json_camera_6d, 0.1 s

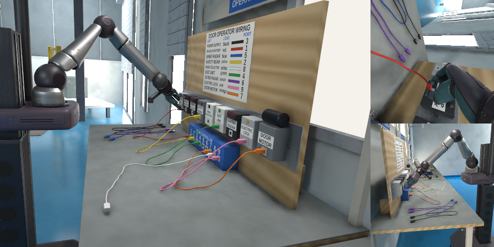R -31 -88 1496, 67 65 37, -30 -21 93, 4, tips 16 33 124, 16 58 125, 7 45 63, -10 43 56, -22 42 51. Base. Camera 392, 6 -98 -21
{"arm": {"position": [-0.031, -0.088, 1.496], "rotation": [-0.681, 0.730, -0.054, -0.302, -0.213, 0.929], "gripper": 0.004, "thumb": [0.016, 0.033, 0.124], "index": [0.016, 0.058, 0.125], "middle": [0.007, 0.045, 0.063], "ring": [-0.010, 0.043, 0.056], "little": [-0.022, 0.042, 0.051]}, "base": [0.000, 0.000, 0.000]}

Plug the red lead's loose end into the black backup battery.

{"arm": {"position": [-0.027, -0.088, 1.497], "rotation": [-0.682, 0.729, -0.056, -0.303, -0.213, 0.929], "gripper": 0.000, "thumb": [0.018, 0.049, 0.119], "index": [0.018, 0.042, 0.119], "middle": [0.007, 0.045, 0.063], "ring": [-0.011, 0.043, 0.056], "little": [-0.022, 0.042, 0.051]}, "base": [0.000, 0.000, 0.000]}
